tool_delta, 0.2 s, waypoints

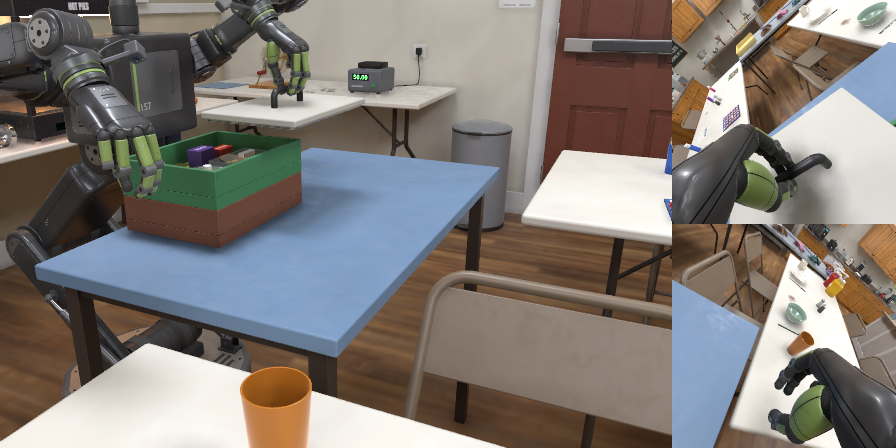R -277 234 812, 2 100 0, 79 -1 -62, 25, tips 15 27 124, 24 66 125, 7 67 125, -10 41 66, -21 39 59. L -101 167 1301, 1 100 0, -90 1 44, 7, tips 15 -35 124, 24 -57 126, 7 -58 125, -10 -43 56, -22 -42 51. Base. Camera 417, 0 34 94, 100 1 0

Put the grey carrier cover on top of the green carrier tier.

R500500500500500500501t500500500i500500500r500500500l500500500 L557530499500500500493t502483494i499509497m499508496r500500500l501501500 B500500500
